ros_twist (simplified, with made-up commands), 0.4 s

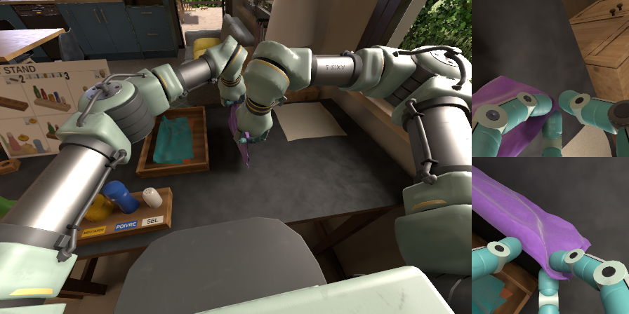R 477 -114 128, 32 6 -95, -95 3 -32, 20, tips 0 -37 147, 8 3 146, -8 3 146. L 700 -110 127, 55 -13 -82, 83 8 55, 7, tips 0 17 147, 8 -3 146, -8 -3 146. Base. Head -10 48. Camera 104 -15 478, 65 -12 -75, -17 -98 0

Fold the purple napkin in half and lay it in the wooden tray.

right_twist: {linear: {x: -0.039, y: -0.044, z: -0.010}, angular: {x: -0.01, y: 0.05, z: 0.00}}
right_gripper: {position: 0.005}
right_thumb: {thumb_x: 0.000, thumb_y: 0.000, thumb_z: 0.000}
right_index: {index_x: 0.000, index_y: 0.000, index_z: 0.000}
right_middle: {middle_x: 0.000, middle_y: 0.000, middle_z: 0.000}
left_twist: {linear: {x: -0.040, y: -0.045, z: -0.015}, angular: {x: 0.01, y: 0.02, z: 0.00}}
left_gripper: {position: 0.000}
left_thumb: {thumb_x: 0.000, thumb_y: 0.000, thumb_z: 0.000}
left_index: {index_x: 0.000, index_y: 0.000, index_z: 0.000}
left_middle: {middle_x: 0.000, middle_y: 0.000, middle_z: 0.000}
cmd_vel: {linear: {x: 0.000, y: 0.000}, angular: {z: 0.000}}
head: {pan: 0.00, tilt: 0.00}
